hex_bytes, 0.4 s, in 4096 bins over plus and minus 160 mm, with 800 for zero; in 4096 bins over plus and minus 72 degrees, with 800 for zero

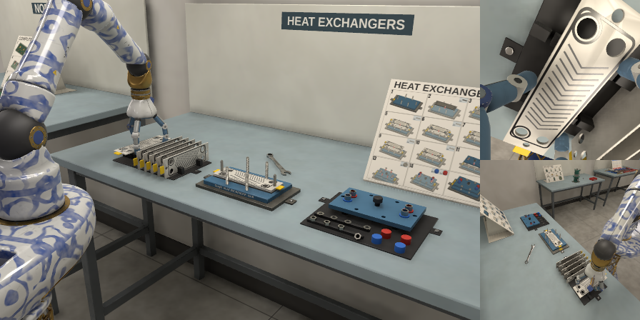R -311 447 1345, -3 100 2, 80 4 -60, 96, tips 0 -34 147, 57 36 146, -57 36 147. Base. Camera 496, 0 35 94, 100 1 0

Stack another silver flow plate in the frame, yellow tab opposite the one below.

7FB9026018058048986CE80080F7FC800800800800800800800800800
